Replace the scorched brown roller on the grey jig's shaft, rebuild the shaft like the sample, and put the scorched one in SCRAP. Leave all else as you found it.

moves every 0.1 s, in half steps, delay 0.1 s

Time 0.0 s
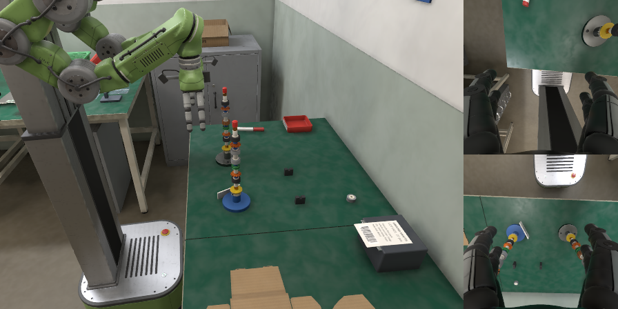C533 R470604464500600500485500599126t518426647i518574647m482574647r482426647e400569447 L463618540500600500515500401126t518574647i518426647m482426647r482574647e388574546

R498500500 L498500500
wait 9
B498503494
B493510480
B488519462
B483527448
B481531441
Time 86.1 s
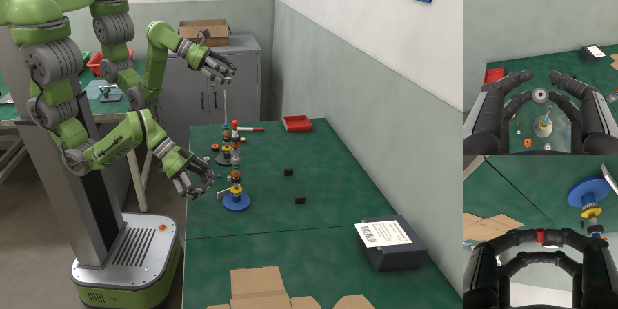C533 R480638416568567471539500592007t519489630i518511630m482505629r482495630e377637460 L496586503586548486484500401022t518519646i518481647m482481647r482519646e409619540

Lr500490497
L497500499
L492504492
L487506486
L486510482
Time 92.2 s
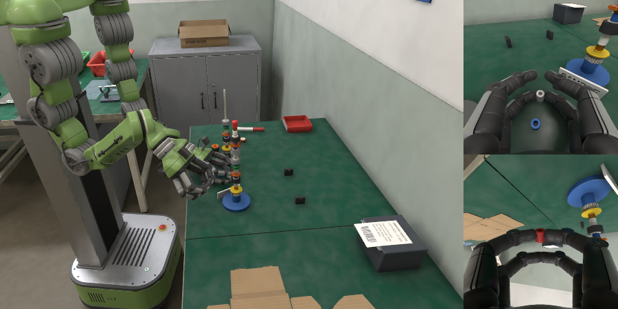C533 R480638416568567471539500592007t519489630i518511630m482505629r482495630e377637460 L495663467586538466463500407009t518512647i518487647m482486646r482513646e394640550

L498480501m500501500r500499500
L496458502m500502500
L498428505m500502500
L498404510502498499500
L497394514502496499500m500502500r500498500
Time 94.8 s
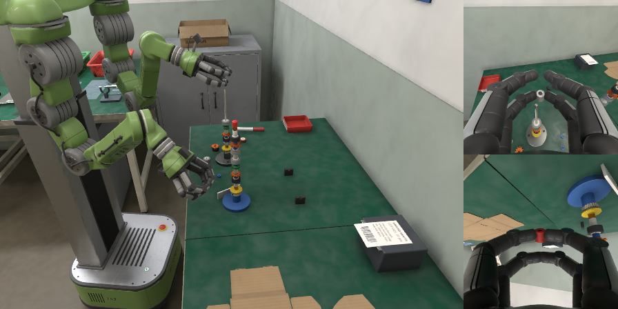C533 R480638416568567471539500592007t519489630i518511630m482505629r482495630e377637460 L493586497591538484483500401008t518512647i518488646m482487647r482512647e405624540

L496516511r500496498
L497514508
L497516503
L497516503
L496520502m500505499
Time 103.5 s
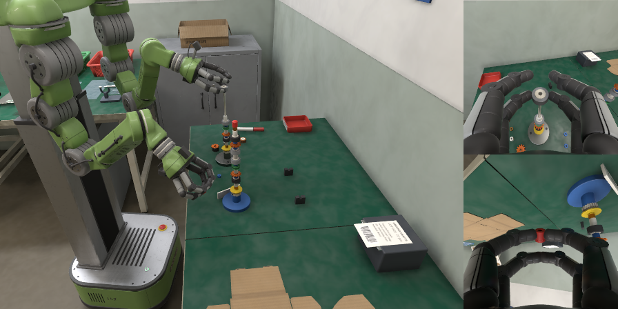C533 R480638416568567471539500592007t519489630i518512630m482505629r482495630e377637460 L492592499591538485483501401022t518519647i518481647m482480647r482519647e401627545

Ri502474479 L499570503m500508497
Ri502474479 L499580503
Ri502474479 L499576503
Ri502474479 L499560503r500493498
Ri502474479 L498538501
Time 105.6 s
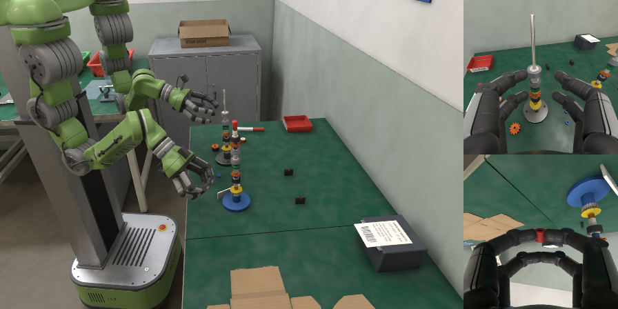C533 R480638417568567471539500592007t519489630i518512630m482505629r482495630e377637460 L479620497591537480478500402038t518527647i518473647m482473646r482527646e384635565

Ri503474479 L495580448498518501500t500495500i500505500m500504500r500496500
Ri503474479 L495582448498518501500t500495500i500505500m500504500r500496500
Ri503474479 L495582448500518500500t500496500i500505500m500504500r500496500
Ri503474479 L496578450500516500500t500499500i500501500m500501500r500499500
Ri503474479 L495566459498512501500t500496499i500507498m500506499r500494499
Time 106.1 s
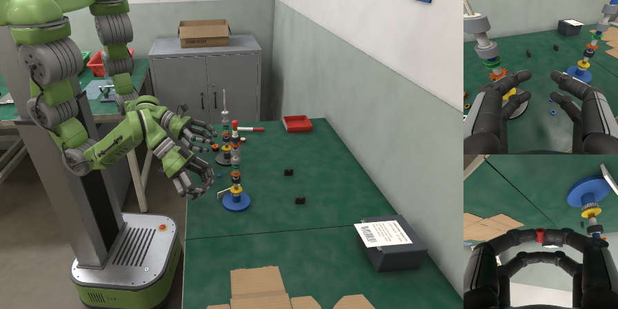C533 R480638416568567471539500592007t519489630i518512630m482505629r482495630e377637460 L477641483587538467464501407026t518521647i518479647m482477646r482523646e383638567

Ri503474479 L496554471t500499500i500501500m500502500r500498500
Ri503474479 L497542482t500497499i500504499m500503499r500497499
Ri503474479 L498528490500502500500t500501501i500498501m500500501r500500501
Ri503474479 L498512496
Ri503474479 L498504501
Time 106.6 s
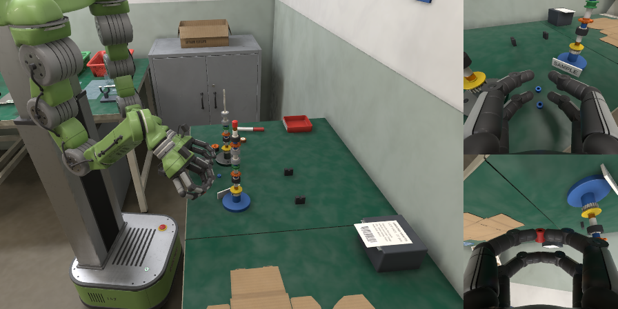C533 R480638416568567471539500592007t519489630i518512630m482505629r482495630e377637460 L477655475585537462459500409020t518518646i518482646m482481646r482519646e385639565

Ri503474479
Ri503474479
Ri503474479 L498500501
Ri503474479 L499510503
Ri503474479 L499522503
Ri503474479 L499526503
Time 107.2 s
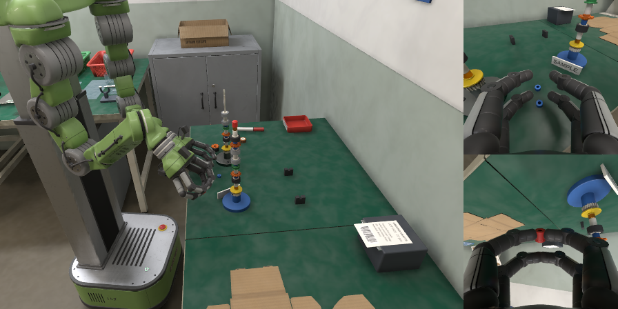C533 R480638416568567471539500592007t519489630i518512630m482505629r482495630e377637460 L477657475584538462459500409023t518520647i518481647m482481647r482519647e385639565

Ri503474479 L498524501t500495500i500504500m500505500r500496500
Ri503474479 L500516500t500494500i500505500m500506500r500495500
Ri503474479 L500510500t500494500i500506500m500506500r500494500
Ri503474479 L498506501t500498499i500502499m500502499r500498499
Ri503474479 Lt500494497i500507497m500507497r500493497
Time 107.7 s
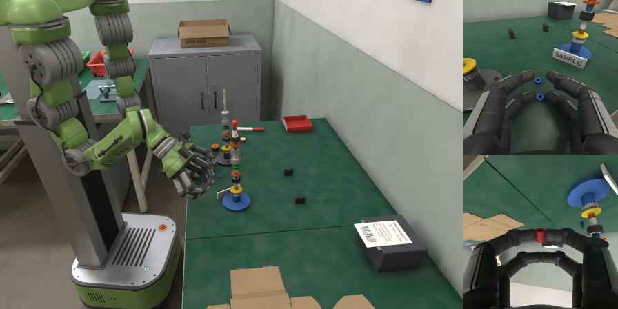C533 R480638416568567471539500592007t519489630i518512630m482505629r482495630e377637460 L477662475584538462459500409013t518514647i518485647m482486647r482515647e384640565

Ri503474479 Lt500499500i500502500m500501500r500498500
Ri503474479 L499492503m500501501
Ri503474479 L499476503
Ri503474479 L501454502r500498500
Ri503474479 L503426507
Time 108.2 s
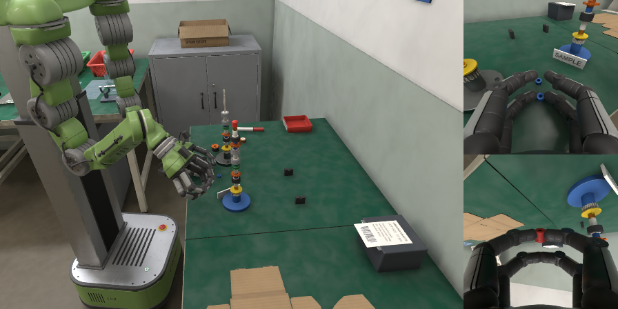C533 R480638416568567471539500592007t519489630i518512630m482505629r482495630e377637460 L477661475584538462459500409008t518512647i518488646m482487647r482513647e384640565

Ri503474479 L508406514499496498500m500502499
Rt499516489i503474479 L512398519499494498500
Ri503474479 L515396520500492500500r500498499
Ri503474479 L516396522500488500500m500502499r500497499
Rt501515490i503474479 L516398522500488500500
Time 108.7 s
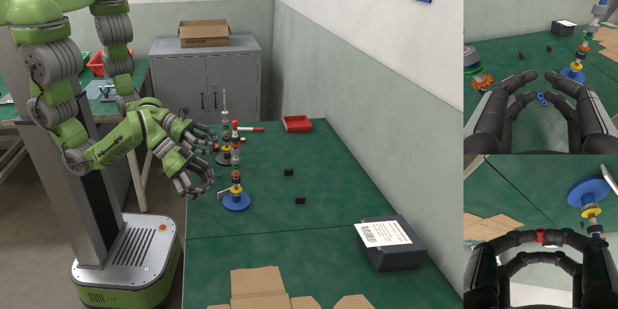C533 R480638416568567471539500592007t518489630i518512630m482505629r482495630e377637460 L479639478586537464461500408009t518512647i518488647m482487647r482513647e386637562

Ri503474479 L516398522500486500500m500503499e529490455
Ri503474479 L514398522500486500500e534486448
Ri503474479 L514398522500486500500r500497499e539482444
Ri503474479 L517398523500486500500e543476442
Ri503475479e498498501 L517398525500486500500e544466444
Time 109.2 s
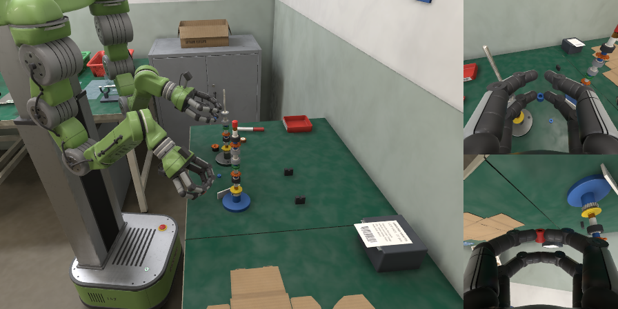C533 R480638416568567471539500592007t518489630i518511630m482505629r482495630e377637460 L484609485589537475473500404008t518512647i518488647m482487647r482513647e394634550

Ri503474479 L519402529500488500500
Ri503474479 L521420534502490499500
Ri503474479 L523442538502492499500m500504499
Ri503474479 L520470537r500496499
Ri503474479 L515492530
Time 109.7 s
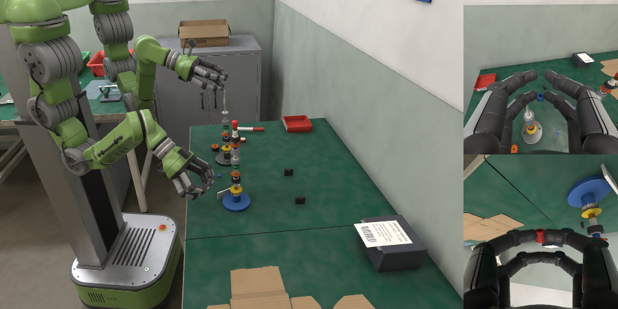C533 R480638416568567471539500592007t518489630i518512630m482505629r482495630e377636460 L490587493591537484482500402008t518512647i518488647m482487647r482513647e404625539

Ri503474479 L507500517
Ri503474479 Lm500504498r500496498
Ri503474479 L498500501500498500500
Ri503474479
Ri503474479
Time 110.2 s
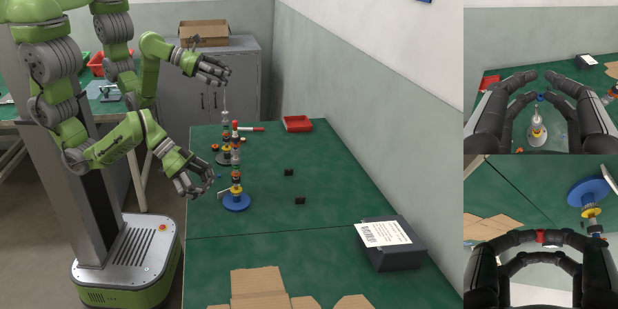C533 R480638416568567471539500592007t518489630i518512630m482505629r482495630e377636460 L493586497591537485483500401008t518512647i518488647m482488647r482512647e405625540

Ri503474479 L497500503
Ri503474479 L495508509
Ri503474479 L493514514
Ri503474479 L494516511
Ri503474479 L496516506
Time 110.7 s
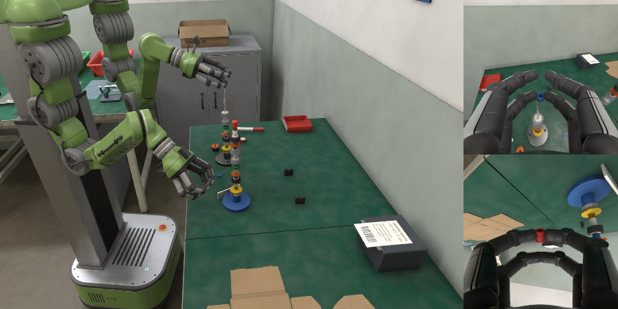C533 R480638416568567471539500592007t518489630i518512630m482505629r482495630e377636460 L492587498591538485484500401008t518512647i518488647m482488646r482512647e404626542

Ri503474479 L499516503
Ri503474479 L499518503
Ri503474479 L498528501r500495499
Ri503474479 L498542501
Ri503474479 L499560503
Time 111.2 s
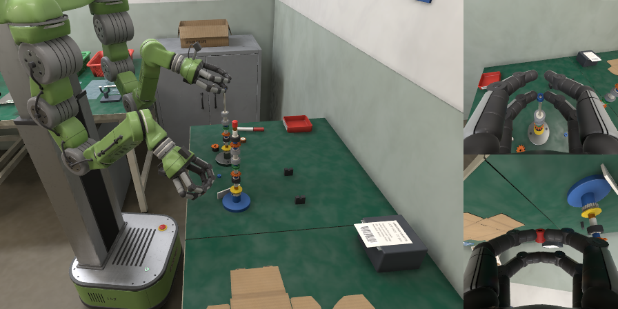C533 R480638416568567471539500592007t518489630i518512630m482505629r482495630e377636460 L492593499592537485484500401008t518512647i518488647m482488646r482512647e401629545

Ri503474479 L499570503m500505499
Ri503474479 L499564503
Ri503474479 L498548501
Ri503474479 L498530501r500495498
Ri503474479 L498514501t500503500i500497500m500501498r500499498
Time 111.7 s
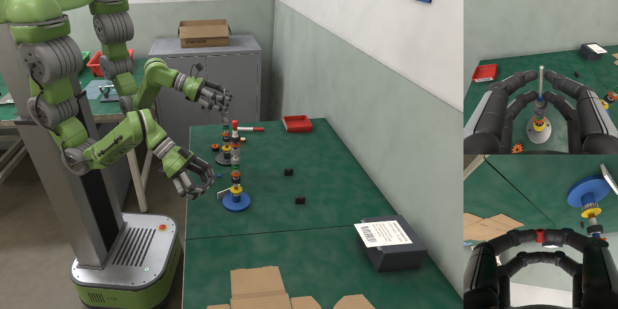C533 R480638416568567471539500592007t518489630i518512630m482505629r482495630e377636460 L493609499592537485484500401008t518512647i518488647m482488647r482512647e394634552

Ri503474479 L498504501t500505500i500495500m500499498r500501498
Ri503474479 L496502502m500498499r500502498
Ri503474479 Lm500498499r500503499
Ri503474479 Lm500498500r500503500
Ri503474479 Lm500498501r500503501
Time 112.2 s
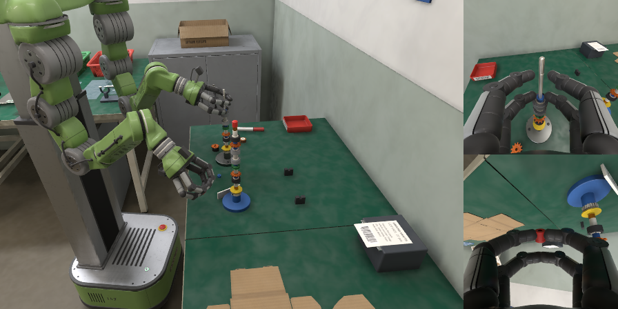C533 R480638416568567471539500592007t518489630i518512630m482505629r482495630e377636460 L492612499592537485484500401018t518517647i518483647m482486646r482514645e393634554

Ri503474479 Lm500498501
Ri503474479 Lr500501501
Ri503474479
Ri503474479 L494498502t500503500i500498500m500497501r500503501
Ri503474479 L476496506
Ri503474479 L457494507t500503500i500497500m500496500r500503500
Ri503474479 L444496511t500507500i500492500m500492500r500508500
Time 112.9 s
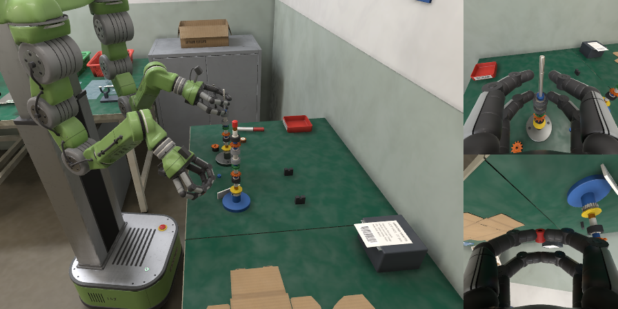C533 R480638416568567471539500592007t518489630i518512630m482505629r482495630e377636460 L490611499591538485484500401022t518519647i518482647m482482647r482519647e392634555

Ri503474479 L444508516500498500500t500509500i500490500m500490500r500510500
Ri503474479 L460538524500496500500m500492500r500508500
Ri503474479 L478570531500496500500
Ri503474479 L492590538500496500500
Ri503474479 L500598541500494500500
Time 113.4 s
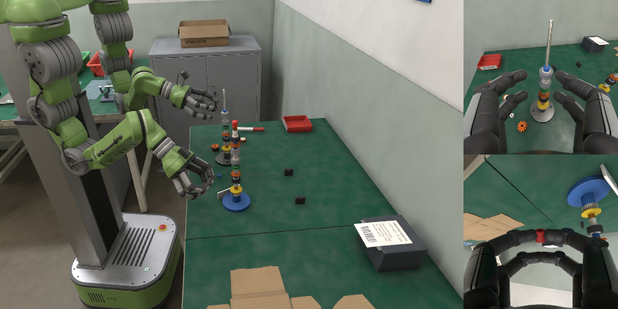C533 R480638416568567471539500592007t518489630i518512630m482505629r482495630e377636460 L480617504592537486485500401040t518528647i518472647m482472647r482528647e383635566

Ri503474479 L502600540500494500500
Ri503474479 L501596537499494498500
Ri503474479 L501586532
Ri503474479 L501570523500498500500
Ri503474479 L500552515
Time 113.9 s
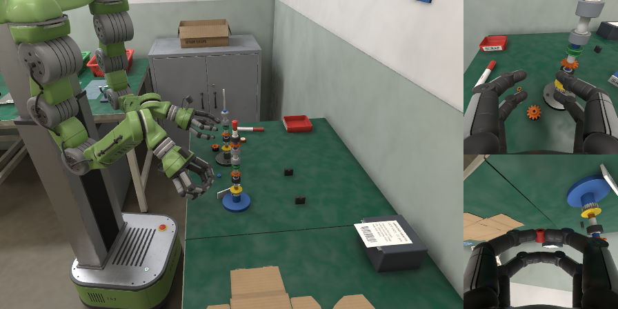C533 R480638417568567471539500592007t518489630i518512630m482505629r482495630e377636460 L480645515593537491490500400042t518529647i518471647m482471647r482529647e372635577

Ri503474479 L499534509
Ri503474479 L500516504
Ri503474479
Ri503474479
Ri503474479
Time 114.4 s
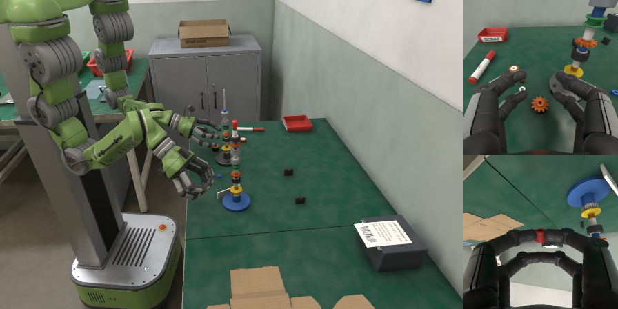C533 R480638417568567471539500592007t518489630i518512630m482505629r482495630e377636460 L480653517592537491491500400042t518529647i518471647m482471647r482529647e370635578

Ri503474479 L498502501
Ri503474479 L498512501
Ri503474479 L498520501
Ri503474479 L497524499
Ri503474479 L497524499t500495500i500504500m500504500r500496500
Ri503474479 L498518501t500494500i500505500m500505500r500495500
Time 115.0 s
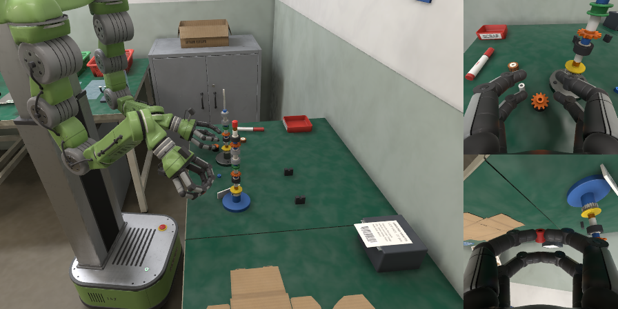C533 R480638417568567471539500592007t518489630i518512630m482505629r482495630e377636460 L480657517592537491491500400042t518529647i518471647m482471647r482529647e370635578

Ri503474479 L498510501t500494500i500505500m500505500r500495500
Ri503474479 L498506501t500496500i500505500m500505500r500495500
Ri503474479 Lt500496499i500505499m500505499r500496499
Ri503474479 Lt500499500i500501500m500501500r500499500
Ri503474479 L500494500i500501500m500502500r500498500
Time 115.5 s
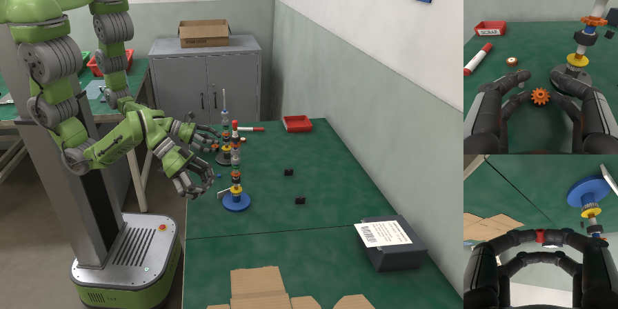C533 R480638417568567471539500592007t518489630i518512630m482505629r482495630e377636460 L480660517592537491491500400028t518521647i518477647m482477647r482523647e370635579

Ri503474479 L500480500
Ri503474479 L500460500
Ri503474479 L504430498r500497500e506506493
Ri503474479 L507410495m500503499
Ri503474479 L509402492500502500500
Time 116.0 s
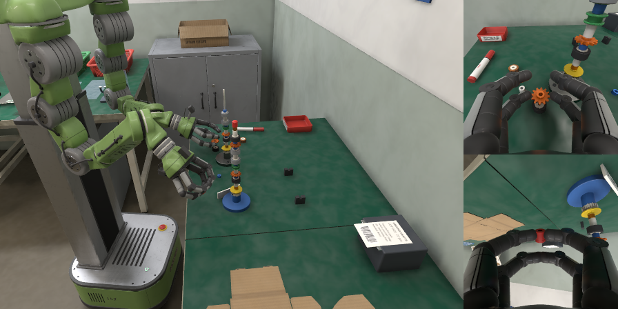C533 R480638417568567471539500592007t518489630i518512630m482505629r482495630e377637460 L481651517592537491491500400026t518521647i518479646m482478647r482522647e370635578

Ri503474479 L513398490r500497499
Ri503474479 L515400489500502500500
Ri503474479 L517400488500502500500m500503499r500496499
Ri503474479 L517400488500504500500
Ri503474479 L515400489m500504499r500496499
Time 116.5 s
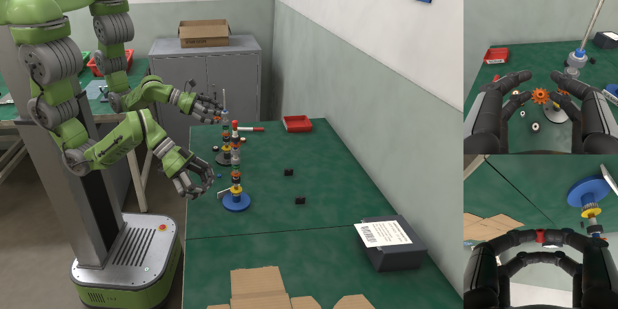C533 R480638417568567471539500592007t518489630i518512630m482505629r482495630e377637460 L484625514592538490489500401026t518521647i518479646m482478647r482522647e378636569

Ri503474479 L515400489500504500500
Ri503474479 L515400489
Ri503474479 L516402487500504500500
Ri503474479 L518408481r500495499
Ri503474479 L520424476499502498500m500505499
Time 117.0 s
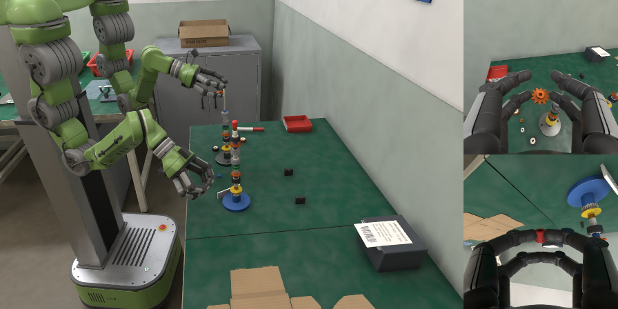C533 R480638416568567471539500592007t518489630i518512630m482505629r482495630e377637460 L489598510592538486485500401026t518521647i518479646m482478647r482522647e393631554

Ri503474479 L522446471499502498500r500495498
Ri503474479 L520476472
Ri503474479 L514496477
Ri503474479 L506502489
Ri503474479 Lm500506499
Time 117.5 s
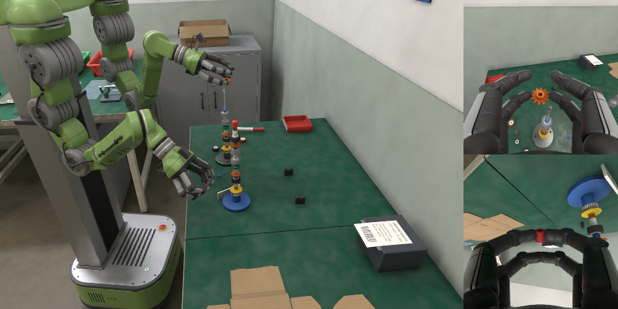C533 R480638416568567471539500592007t518489630i518512630m482505629r482495630e377637460 L494586504592537485484500401026t518521647i518479646m482478647r482521646e404625543

Ri503474479
Ri503474479 Lr500495499
Ri503474479 L496500500
Ri503474479 L490506491m500506498
Ri503474479 L485510485
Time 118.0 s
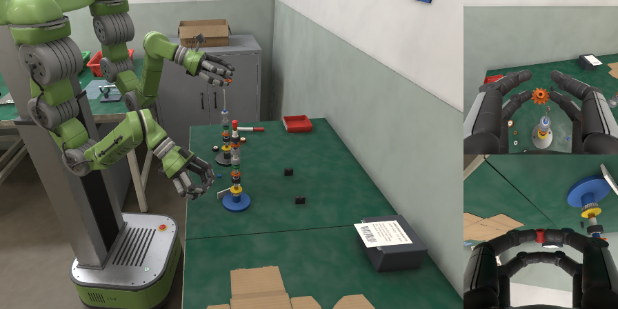C533 R480638416568567471539500592007t518489630i518512630m482505629r482495630e377637460 L495587502592537485484500401026t518521647i518479646m482478647r482522647e404625543

Ri503474479 L483512486m500506498
Ri503474479 L486514488
Ri503474479 L493516494m500506498r500494499
Ri503474479 L497518499
Ri503474479 L496520502r500493498
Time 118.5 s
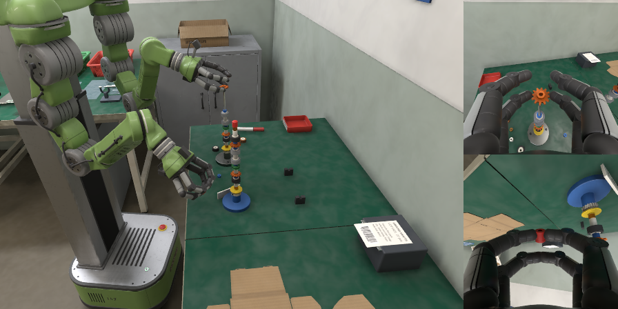C533 R480638416568567471539500592007t518489630i518512630m482505629r482495630e377637460 L492591499592537485484500401026t518521647i518479646m482479647r482522647e402627544

Ri503474479 L497528503
Ri503474479 L499550503
Ri503474479 L501566502r500493498
Ri503474479 L500564500
Ri503474479 L498552501r500492498
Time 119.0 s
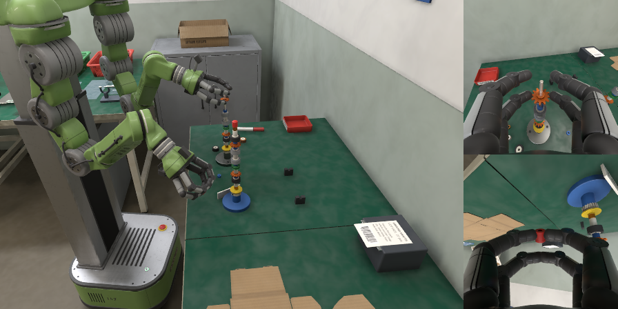C533 R480638416568567471539500592007t518489630i518512630m482505629r482495630e377637460 L492604499592537485484500401026t518521647i518479646m482479647r482522647e397631550

Ri503474479 L498534501
Ri503474479 L498516501t500504500i500496500m500502499r500496498
Ri503474479 L498504501t500506500i500495500m500500499r500499498
Ri503474479 L498500501i500495500m500499498r500500498
Ri503474479 L498500501m500499499r500501499
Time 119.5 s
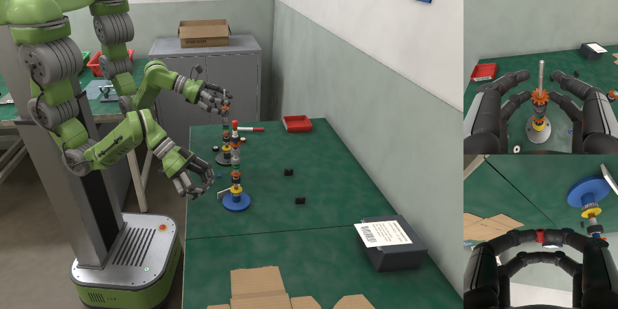C533 R480638416568567471539500592007t518489630i518512630m482505629r482495630e377637460 L492610499592537485484500401032t518524647i518476647m482477647r482521646e393634553

Ri503474479 Lm500499499r500502500
Ri503474479 Lm500499500
Ri503474479 Lm500498501r500503501
Ri503474479 Lm500498501r500503501
Ri503474479 Lm500498501
Ri503474479
Ri503474479
Ri503474479 L493498503t500502499i500498500m500497500r500503500
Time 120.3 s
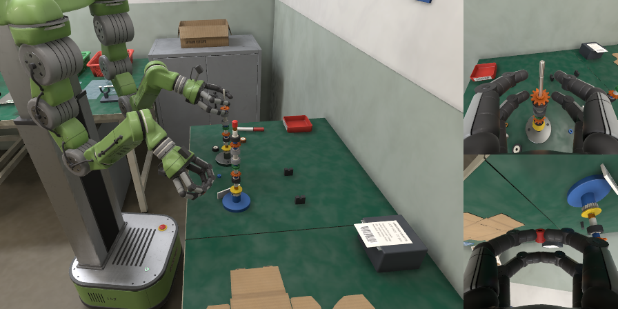C533 R480638416568567471539500592007t518489630i518512630m482505629r482495630e377637460 L492610499592537485484500401038t518527647i518473647m482474646r482526646e393634553

Ri503474479 L476496506t500502500
Ri503474479 L457494507i500498500
Ri503474479 L442496507500502500500
Ri503474479 L438504498500506500500
Ri503474479 L450528474500508500500
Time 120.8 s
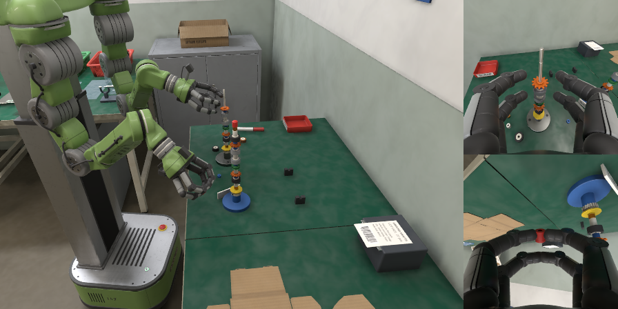C533 R480638416568567471539500592007t518489630i518512630m482505629r482495630e377637460 L483610500591537484482500402042t518529647i518471647m482471646r482529646e389634558

Ri503474479 L467554453500510500500
Ri503474479 L486574441500512500500
Ri503474479 L502582438500514500500t500496500i500504500m500504500r500497500
Ri503474479 L513588444500516500500t500494500i500505500m500505500r500491500
Ri503474479 L519590448498516501500i500505500r500496500
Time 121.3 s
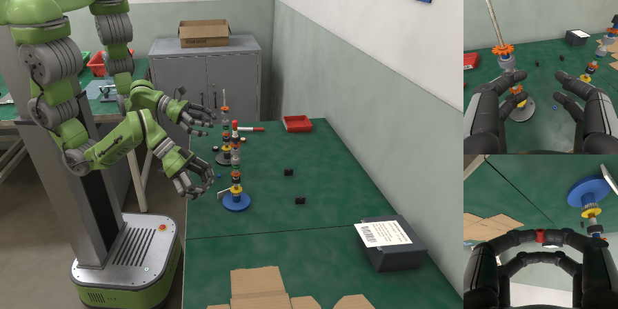C533 R480638416568567471539500592007t518489630i518512630m482505629r482495630e377637460 L477625488590537476474500403040t518528647i518472647m482472646r482528646e386636562

Ri503474479 L525590452498514501500t500494500i500505500m500505500r500496500
Ri503474479 L528586458500512500500i500505500m500505500r500496500
Ri503474479 L522576465500510500500t500499500i500501500m500501500r500499500
Ri503474479 L517562473t500495498i500506498m500506498r500494498
Ri503474479 L511548485500504500500t500499500i500501500m500500501r500501500
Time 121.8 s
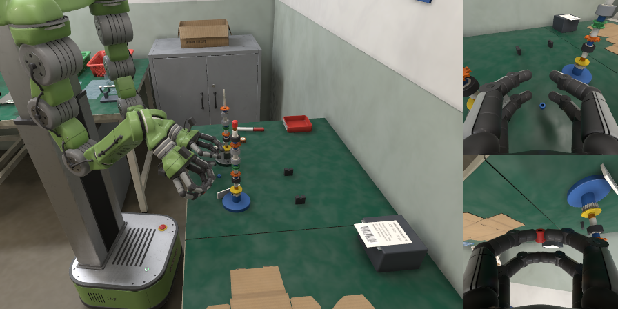C533 R480638416568567471539500592007t518489630i518512630m482505629r482495630e377637460 L484650474586537466463500407025t518520647i518479647m482479646r482521646e388639559

Ri503474479 L506532493t500496499i500505499m500505499r500496499
Ri503474479 L501516497t500502501i500499501m500499501r500501501
Ri503474479 Lr500500501
Ri503474479 Lm500499501
Ri503474479
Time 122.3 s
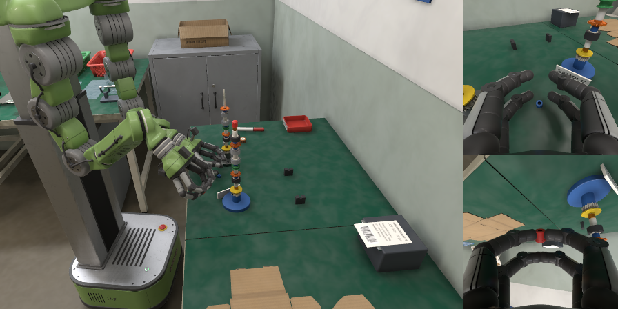C533 R480638416568567471539500592007t518489630i518512630m482505629r482495630e377637460 L485656472586537465462500408023t518519647i518481647m482480647r482520646e389640558

Ri503474479 L499500503
Ri503474479 L499510503
Ri503474479 L499522503
Ri503474479 L499524503
Ri503474479 L499522503t500496500i500504500m500505500r500496500
Ri503474479 L498518501t500495500i500505500m500506500r500495500
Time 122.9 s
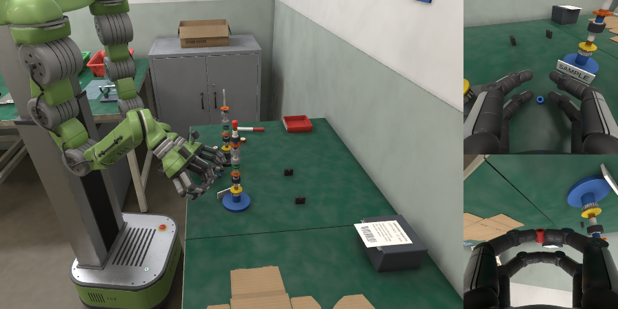C533 R480638416568567471539500592007t518489630i518512630m482505629r482495630e377637460 L486660472586537465462500408023t518519647i518481647m482481647r482519647e389640558

Ri503474479 L498512501t500494500i500505500m500506500r500495500
Ri503474479 Lt500498500i500502500m500501500r500498500
Ri503474479 Lt500496498i500506498m500507497r500494498
Ri503474479 Lt500498500i500502500m500502500r500497500
Ri503474479 L498494501t500497499i500504498m500505498r500496498
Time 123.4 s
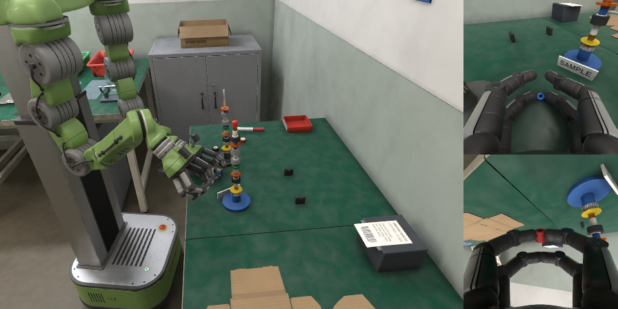C533 R480638416568567471539500592007t518489630i518512630m482505629r482495630e377637460 L486663472586537465462500408009t518512646i518488646m482488646r482513646e389640558

Ri503474479 L498476501t500497499i500504498m500507498r500494498
Ri503474479 L499454503t500501500i500500501m500501500r500499500
Ri503474479 L501426508t500502501i500498502r500499501
Ri503474479 L503406516500498500500
Ri503474479 L505396522500494500500r500497500
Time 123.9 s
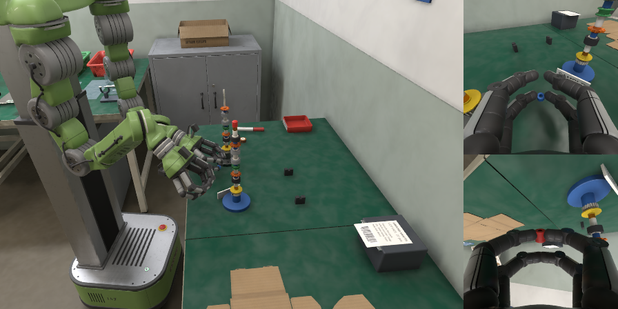C533 R480638416568567471539500592007t518489630i518512630m482505629r482495630e377637460 L486650473586537464462500408007t518512646i518489646m482488647r482514647e389639558

Ri503474479 L506396524500492500500
Ri503474479 L507398525500490500500
Ri503474479 L507398525500488500500r500497499
Ri503474479 L507396525500488500500
Ri503474479 L507398525500488500500
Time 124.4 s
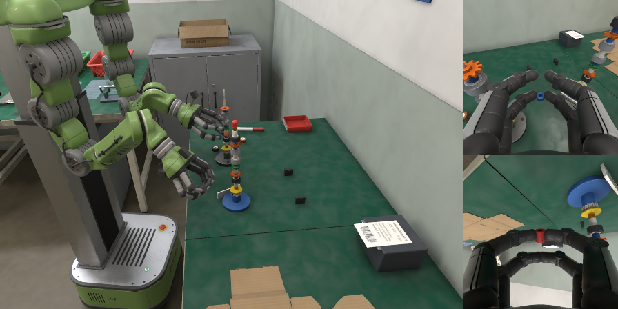C533 R480638416568567471539500592007t518489630i518512630m482505629r482495630e377637460 L488623480588538471469500405008t518512646i518488647m482487647r482513647e392636554

Ri503474479 L507396525500488500500e533480455
Ri503474479 L507396525500488500500m500502499r500497498e540478450
Ri503474479 L506398530500488500500e540472450
Ri503474479e498498501 L508404534500488500500e535462459
Ri503474479e500502500 L508418540500490500500m500503499e529464472
